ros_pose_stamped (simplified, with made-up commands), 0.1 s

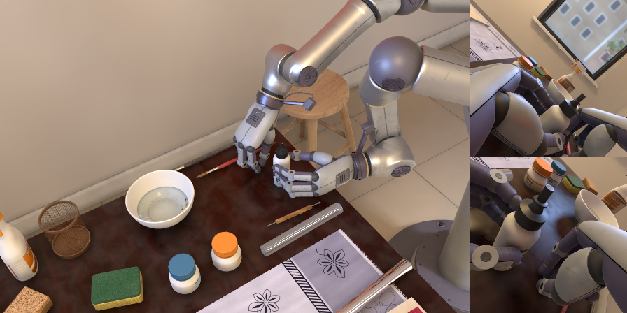R 646 159 16, 0 0 -100, 61 79 0, 4, tips 17 40 137, 23 61 138, 5 59 138, -11 28 71. L 582 200 65, 94 -32 -8, -33 -94 -8, 36, tips 17 -25 137, 25 -78 138, 6 -76 138, -14 -74 133. Camera 531 990 901, 14 -69 -71, -99 -12 -7
right_pose: {position: {x: 0.6457, y: 0.1585, z: 0.0163}, orientation: {x: -0.322, y: -0.947, z: 0.001, w: 0.000}}
right_gripper: {position: 0.0035}
right_thumb: {thumb_x: 0.0168, thumb_y: 0.0401, thumb_z: 0.1365}
right_index: {index_x: 0.0233, index_y: 0.0614, index_z: 0.1383}
right_middle: {middle_x: 0.0055, middle_y: 0.0588, middle_z: 0.1376}
right_ring: {ring_x: -0.0110, ring_y: 0.0280, ring_z: 0.0707}
left_pose: {position: {x: 0.5815, y: 0.1999, z: 0.0654}, orientation: {x: 0.720, y: -0.151, z: 0.672, w: 0.083}}
left_gripper: {position: 0.0357}
left_thumb: {thumb_x: 0.0171, thumb_y: -0.0247, thumb_z: 0.1366}
left_index: {index_x: 0.0249, index_y: -0.0776, index_z: 0.1375}
left_middle: {middle_x: 0.0055, middle_y: -0.0761, middle_z: 0.1378}
left_ring: {ring_x: -0.0138, ring_y: -0.0736, ring_z: 0.1335}

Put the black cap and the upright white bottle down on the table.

right_pose: {position: {x: 0.6457, y: 0.1585, z: 0.0163}, orientation: {x: -0.322, y: -0.947, z: 0.002, w: 0.001}}
right_gripper: {position: 0.0000}
right_thumb: {thumb_x: 0.0162, thumb_y: 0.0501, thumb_z: 0.1335}
right_index: {index_x: 0.0233, index_y: 0.0564, index_z: 0.1367}
right_middle: {middle_x: 0.0055, middle_y: 0.0542, middle_z: 0.1355}
right_ring: {ring_x: -0.0109, ring_y: 0.0281, ring_z: 0.0709}
left_gripper: {position: 0.0434}
left_thumb: {thumb_x: 0.0171, thumb_y: -0.0187, thumb_z: 0.1366}
left_index: {index_x: 0.0259, index_y: -0.0836, index_z: 0.1375}
left_middle: {middle_x: 0.0055, middle_y: -0.0821, middle_z: 0.1378}
left_ring: {ring_x: -0.0148, ring_y: -0.0816, ring_z: 0.1335}
